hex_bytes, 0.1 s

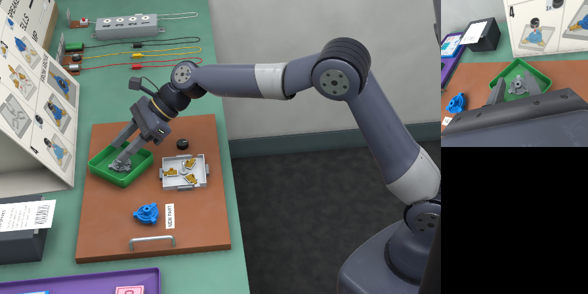R -264 858 1007, -74 60 -30, -39 -1 92, 42. Base. Camera 934, -3 65 76, 100 5 0

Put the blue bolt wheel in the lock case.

81672E7B28567FB7BF9DF800800800
